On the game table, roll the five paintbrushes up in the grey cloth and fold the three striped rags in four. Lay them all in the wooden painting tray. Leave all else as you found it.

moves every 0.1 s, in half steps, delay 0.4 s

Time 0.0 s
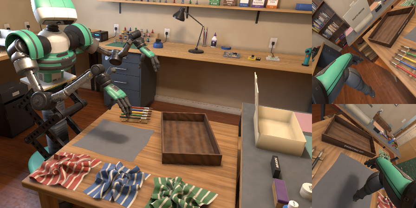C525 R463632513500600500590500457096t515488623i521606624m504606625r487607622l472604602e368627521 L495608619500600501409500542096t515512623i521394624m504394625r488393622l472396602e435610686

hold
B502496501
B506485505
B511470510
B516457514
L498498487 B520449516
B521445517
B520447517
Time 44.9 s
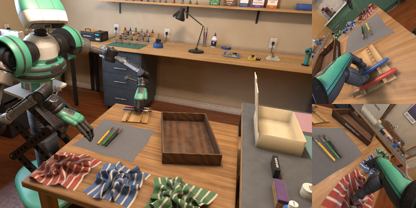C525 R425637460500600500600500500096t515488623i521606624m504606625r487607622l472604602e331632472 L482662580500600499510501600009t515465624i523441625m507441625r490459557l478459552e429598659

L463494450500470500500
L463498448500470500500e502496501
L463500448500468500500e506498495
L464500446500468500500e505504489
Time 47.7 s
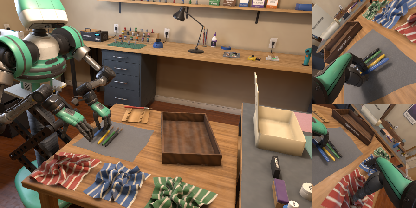C525 R425637460500600500600500500096t515488623i521606624m504606625r487607622l472604602e331632472 L440661517500600500407500537009t515465624i523441625m507441625r490457557l478459552e429621611

Lt499495499
hold
hold
L498500501t500497499i500501500
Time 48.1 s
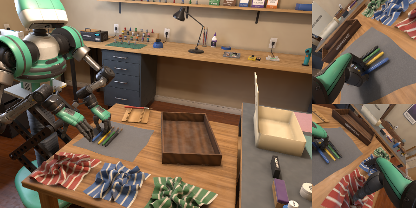C525 R425637460500600500600500500096t515488623i521606624m504606625r487607622l472604602e331632472 L440666517500600500407500536008t515465624i523441625m507441624r490457557l478459552e428621611

L496500501t501500500i500499500m500501500
Lt501501500m500499500
Lt500502500i500498500m500498500
hold
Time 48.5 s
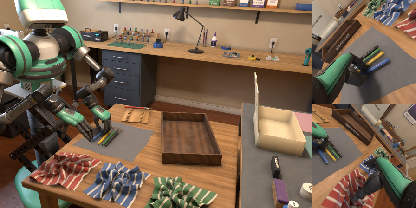C525 R425637460500600500600500500096t515488623i521606624m504606625r487607622l472604602e331632472 L440666517500600500407500536008t514465624i523442625m507441625r490457557l478459552e428621611

hold
Lm500499500
L499494502t500501500i500498500m500498500
L499482502
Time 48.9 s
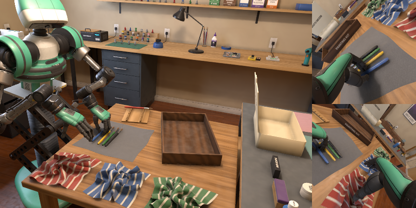C525 R425637460500600500600500500096t515488623i521606624m504606625r487607622l472604602e331632472 L440666517500600500407500536011t515467624i523440625m507440625r490457557l478459552e428621611

L502468501t500502500i500498500m500498500r500501502l500500502
L500454500r500502504
L505448510500506500500t500502500i500499500m500499500r500503504l500501505
L515450527500514500500r500503504l500501503
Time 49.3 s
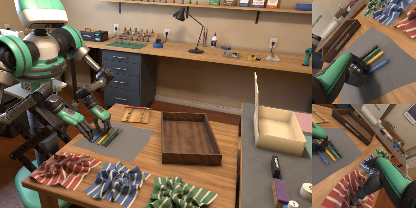C525 R425637460500600500600500500096t515488623i521606624m504606625r487607622l472604602e331632472 L440666517500600500407500536013t515467624i523439625m507439625r490457557l478459552e428621611

L528460546500522500500i500499500r500501503l500500503
L536478556500530500500l500500502e522472581
L538492561500534500500r500500502e517468592
L540498564500534500500r500500502
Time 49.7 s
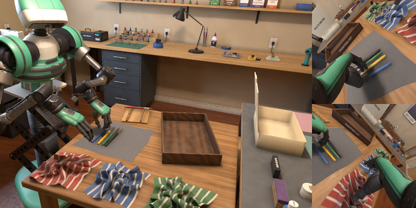C525 R425637460500600500600500500096t515488623i521606624m504606625r487607622l472604602e331632472 L440657517500600500407500538018t514469624i523437625m507437625r490460561l478460555e430619611

L540496564499532502500l501500501
L539496566499532502500r500499502l501501501
L539496566500534500500r500499501
L540498564500534500500
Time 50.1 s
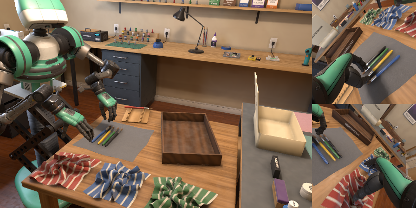C525 R425637460500600500600500500096t515488623i521606624m504606625r487607622l472604602e331632472 L447652528500600500417500555019t514470624i523436625m507437625r490461564l478460558e434614627

L540498564500534500500
L540498564499534502500
L540498564499534502500
L540498564500534500500
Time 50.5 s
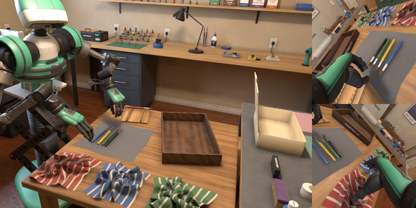C525 R425637460501600500600499500096t515488623i521606624m504606625r487607622l472604602e331632472 L455651542500600500432500574019t514470624i523436625m507437625r490460566l479461559e433607645

L540496564500534500500
L540496564500534500500
L540496562500534500500
L540498564500534500500
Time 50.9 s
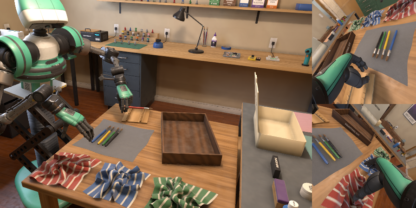C525 R425637460500600500600500500096t515488623i521606624m504606625r487607622l472604602e331632472 L463651555500600500453500588019t514470624i523436625m507437625r490460566l479461559e429599658

L540496564500534500500e497484512
L538498563500534500500
L538502557500532500500
L533516551500528500500
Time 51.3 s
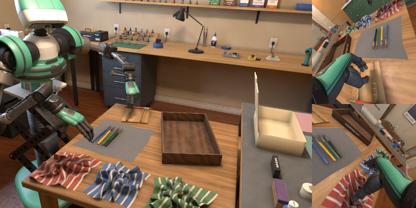C525 R425637460500600500600500500096t515488623i521606624m504606625r487607622l472604602e331632472 L472650569500600500475500597019t514470624i523436625m507437625r490460566l479461559e426593665

L524528538500522500500
L514540523500512500500
L505542510500506500500
L499540502
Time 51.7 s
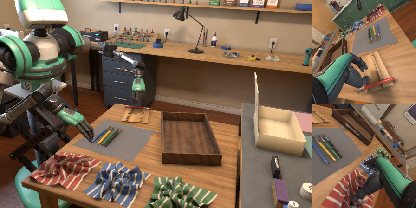C525 R425637460500600500600500500096t515488623i521606624m504606625r487607622l472604602e331632472 L480650582500600500499500600019t514470624i523436625m507437625r490460566l479461559e426591666

L500532500
L498526499
L500516500
L500506500
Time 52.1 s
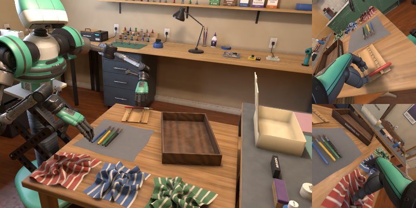C525 R425637460500600500600500500096t515488623i521606624m504606625r487607622l472604602e331632472 L483657588499600499509501600019t514470624i523436625m507437625r490460566l479461559e426595664

hold
hold
hold
hold
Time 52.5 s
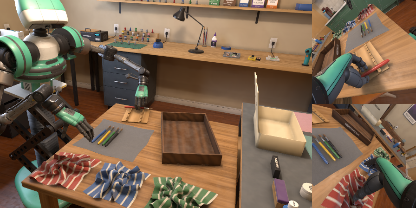C525 R425637460500600500600500500096t515488623i521606624m504606625r487607622l472604602e331632472 L483663588499600500510500600019t514470624i523436625m507437625r490460566l479461559e426597663

Lt501496500i500504500m500504500
hold
Li500504500
Lt500497500i500504500m500503500
Lt500501500i501500500m499500500
Lt500496499i500501499m499502499r500500498l500500499
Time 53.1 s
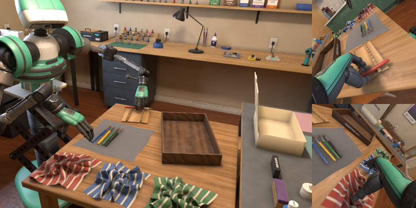C525 R425637460500600500600500500096t515488623i521606624m504606625r487607622l472604602e331632472 L483663588500600500510500600018t515470624i523437625m507437625r490460566l479461559e426597663

L499500502t501494498i499502499r500500497l500500497
Lm500503499
Lr500500497l501500497
Lt500496499i500503499r500500497
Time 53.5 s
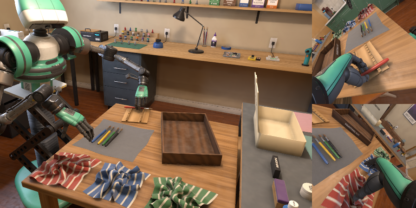C525 R425637460500600500600500500096t515488623i521606624m504606625r487607622l472604602e331632472 L483663588500600500510500600010t515467624i524441625m506441625r490460566l479461559e426597663

Ll501499498
Lr500500497l500499498
hold
hold
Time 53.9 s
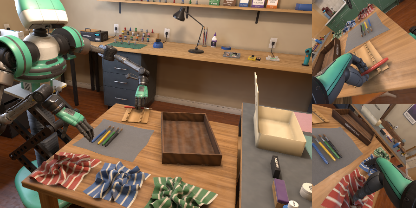C525 R425637460500600500600500500096t515488623i521606624m504606625r487607622l472604602e331632472 L483663588500600500510500600008t515465623i523441625m506441624r490460563l479461556e426597663

L500486500t500495499r499499499l500499499
L500470500
L495456494500496500500
L487454486500492500500r500499499l500500499
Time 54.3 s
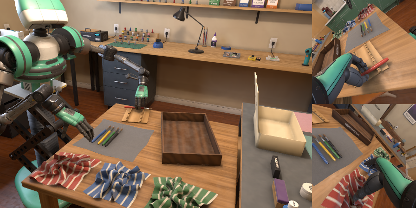C525 R425637460500600500600500500096t515488623i521606624m504606625r487607622l472604602e331632472 L483663588500600500510500600008t515465624i524442625m506442624r491460559l479460554e426597663

L476466468500482500500
L466482453502474501500e495486509
L460496445502470501500e498490506
L458500444500468500500
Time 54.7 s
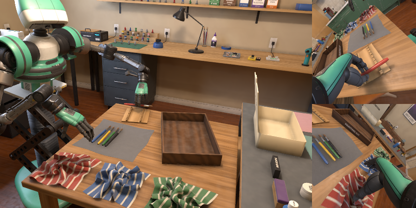C525 R425637460500600500600500500096t515488623i521606624m504606625r487607622l472604602e331632472 L482656587500600499508501600008t515465624i524442625m506442624r490459558l478459553e426595664

L456504443500468500500
L459500442498468499500
L459500442500470500500
L458502444499470502500
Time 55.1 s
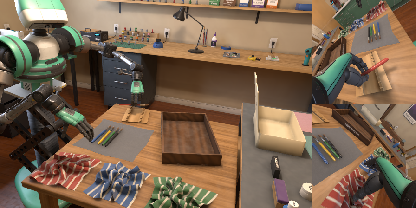C525 R425637460500600500600500500096t515488623i521606624m504606625r487607622l472604602e331632472 L476653577500600501489499599008t515465624i524442625m506442624r490459558l478459552e425592666

L458502444500468500500
L458502444500468500500
L459500442500468500500
L459500442500468500500
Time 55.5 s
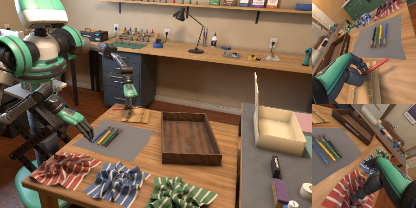C525 R425637460500600500600500500096t515488623i521606624m504606625r487607622l472604602e331632472 L467654565500600500468500595008t515465624i524442625m506442624r490459558l478459552e426594665

L459502442500468500500
L460502443500468500500
L458500444500468500500e513536435
L458500444500468500500
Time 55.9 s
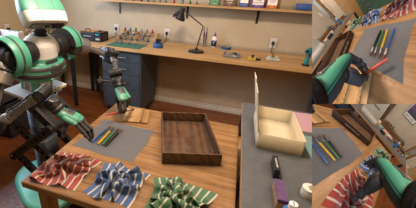C525 R425637460500600500600500500096t515488623i521606624m504606625r487607622l472604602e331632472 L458654553500600500447500585008t515465624i524442625m506442624r490459558l478459552e429600658

L460500443501470498500
L459502442501470498500
L459502442500468500500
L458502444500468500500
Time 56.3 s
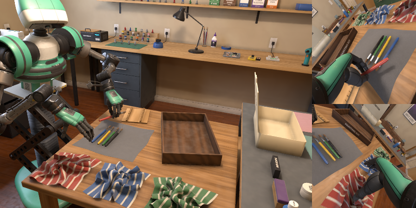C525 R425637460500600500600500500096t515488623i521606624m504606625r487607622l472604602e331632472 L450654541499600500429500570008t515465624i524442625m506442624r490459558l478459552e431608646

L459504446500470500500
L465510450500474500500e486518421
L473522463500480500500
L484534477501488498500
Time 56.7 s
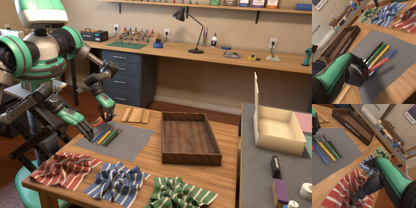C525 R425637460500600500600500500096t515488623i521606624m504606625r487607622l472604602e331632472 L442655529500600500415500552008t515465624i524442625m506442624r490459558l478459552e432616629

L492538491
L497532497
L499524502
L500518500
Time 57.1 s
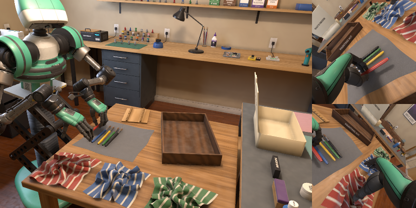C525 R425637460500600500600500500096t515488623i521606624m504606625r487607622l472604602e331632472 L435658520500600500407500537008t515465624i524442625m506442624r490459558l478459552e429621613

hold
hold
hold
L499500502t500497499i500501500m500501500
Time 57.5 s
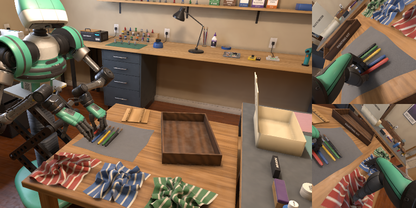C525 R425637460500600500600500500096t515488623i521606624m504606625r487607622l472604602e331632472 L434665519500600500407500536008t515465624i524442625m506442624r490459558l478459552e426623612

L497500503t500501500i500501500m500501500
Li500499500m500499500
Lt500502500i500498500m500498500
hold
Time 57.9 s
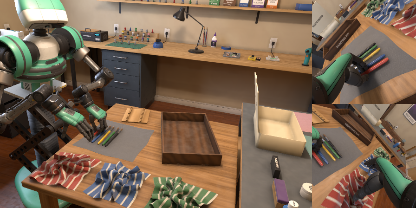C525 R425637460500600500600500500096t515488623i521606624m504606625r487607622l472604602e331632472 L434666519500600500407500536008t515465624i524442625m506442624r490459558l478459552e426623612

hold
Lt500501500i500499500m500498500r500500502l500500502
Li500499500l501503503
L500498500t500503500i500496500m500496500r500501506l501502505
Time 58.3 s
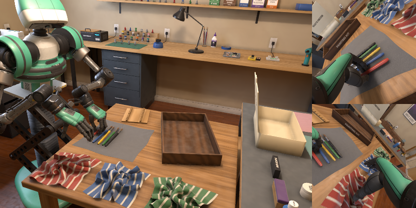C525 R425637460500600500600500500096t515488623i521606624m504606625r487607622l472604602e331632472 L434666519500600500407500536012t515467624i524440625m506440625r490459558l478459552e426624612

L500494500l500500503
L498490499r500501504l500500503
L498486499r500500502
L500486500r500500502l500500502
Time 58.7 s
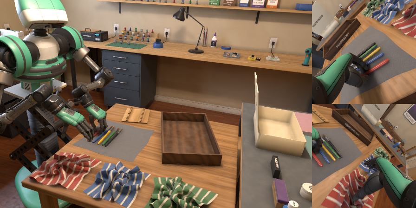C525 R425637460500600500600500500096t515488623i521606624m504606625r487607622l472604602e331632472 L434666519500600500407500536015t515468624i524439625m506438625r490459560l479461554e426624612

L500486500
L499488502
L499488502l501500501
L500490500
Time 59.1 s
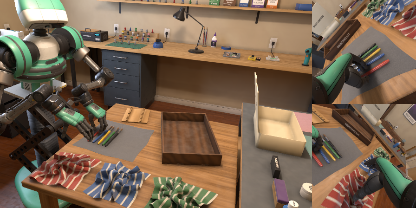C525 R425637460500600500600500500096t515488623i521606624m504606625r487607622l472604602e331632472 L434663519500600500407500536020t515470624i524435625m506435625r490460565l478461558e426623612

hold
L500496500
hold
hold
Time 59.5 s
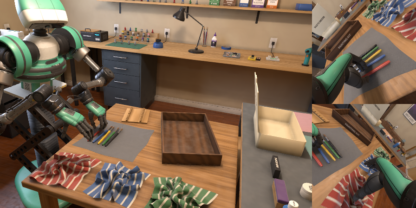C525 R425637460500600500600500500096t515488623i521606624m504606625r487607622l472604602e331632472 L434661519500600500407500536020t515470624i524435625m506435625r490460566l479461559e427623612

hold
Ri501500500r500495501
Rm501500500r500472499l501485506
Ri502500500m502500500r501440477l505454502
Rr502442452l507437477
Rr505467448l506454454
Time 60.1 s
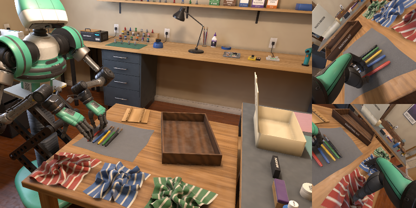C525 R425637460500600500600500500096t515488623i521606624m504606625r487607622l472604602e331632472 L434661519500600500407500536020t515470624i524435625m506435625r490460566l479461560e427623612

Rr502492472l504483460
Rr500500489l501500478
Rr500501496
R499502504t500504501i500493501m500496500 L500498500t500506500i500494500m500494500
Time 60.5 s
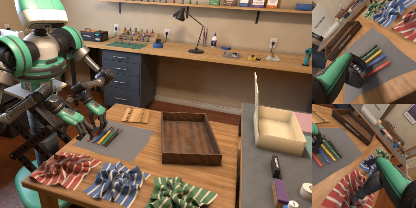C525 R425637460500600500600500500096t515488623i523605624m506606625r488547599l474557603e331632472 L434661519500600500407500536020t515470624i524435625m506435625r490460566l479461560e427623612

R494506515500502500500t500510501i500487501m500490500l500500499 L501492502
R490512526500506500500t500511501i501486501m500488500 L502486507e509492505
R487516538500510500500t500513500i501489500m500488500 L503482511
R487520546500512500500t500512500i500489500m500488500 L505482518
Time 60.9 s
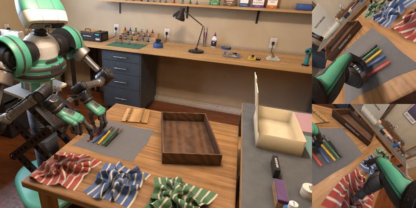C525 R425637460500600500600500500096t515488623i523606624m506606625r490540568l479539561e331632472 L434661519500600500407500536020t515470624i524435625m506435625r490460566l479461560e427623612

R485522550500512500500t500513500i500489500m500488500 L507482525
R487524550500512500500t500513500i500489500m501488500 L508488536500502500500
R492522550500510500500t500512500i500488500m501488500 L506494545500504500500
R494518548501510498500t500510500i500495500m500488500 L508498552500504500500
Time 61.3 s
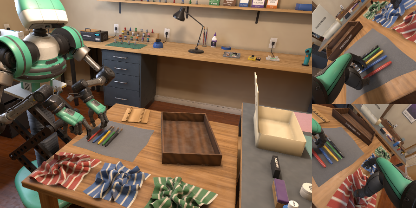C525 R424639465500600500600500496077t515500624i524590626m506594625r490541566l478539560e328634475 L434658520500600500407500536032t515476624i524430625m506430625r490460566l479461560e428622613

R493518546501510498500t500503500i500495500m500495500 L509498555500504500500
R493518544500510500500t500502500m500496500e486512533 L510498557501504498500e502484565
R493518544500510500500t500499500i500499500m500499500 L510500557499504498500e502480565
R495520544500510500500t500505499i500497499m500496499r500500499l501500499 L509502555499504498500e497480566
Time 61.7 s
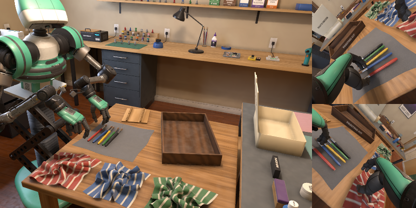C525 R421644475501600500599499488046t515516624i524576626m507578625r490541566l478539560e323637481 L436656527501600500407501537032t515476624i524429625m506429625r490460566l479461560e429621620

R495526544499508498500t500501500i500499500m500499500 L508506550500504500500
R495534538499508498500t500503500i500498500m500499500 L509510542
R494542527t500507499i499496499m500497499r500500498l500500499 L506522531500502500500
R497544516500504500500t500501500i500501500m500501500r500500501l500500501 L502526515
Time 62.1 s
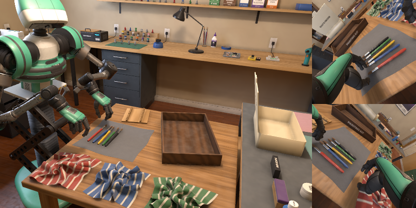C525 R420648483502600500598498481036t515520624i524571626m506572625r490541566l478539560e320639488 L437655538502600499408502540032t515476624i524429625m506429625r490460566l479461560e429618634

R500542506i500502500r500500501l500500501 L500526506
R500536500m500502501 L500524500
R501526498 L500518500
R500516500 L500512500
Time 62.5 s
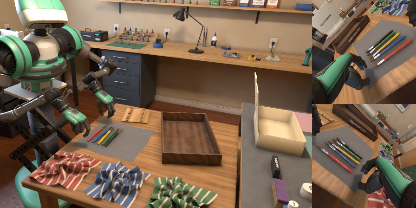C525 R419655492503600499597497475030t515524624i524569625m506569625r490541565l479539559e316640494 L439658548502600499409503542032t515476624i524429625m506429625r490460566l479461560e427615644

R500508500
hold
hold
R498502501 L500504500
